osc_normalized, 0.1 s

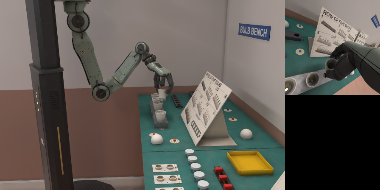R 457 -253 171, 0 -4 -100, 36 -93 4, 46, tips 20 22 148, 31 88 150, 8 88 150, -13 52 68. Base. Camera -460 -1529 593, 50 82 -28, 85 -53 -2

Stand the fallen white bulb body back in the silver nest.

[-0.067, -0.033, -0.060, 0.037, -0.097, -0.023, 0.45, 0.000, 0.000, 0.000, 0.000, 0.000, 0.000, 0.000, 0.000, 0.000, 0.000, 0.000, 0.000, 0.000, 0.000, 0.000]
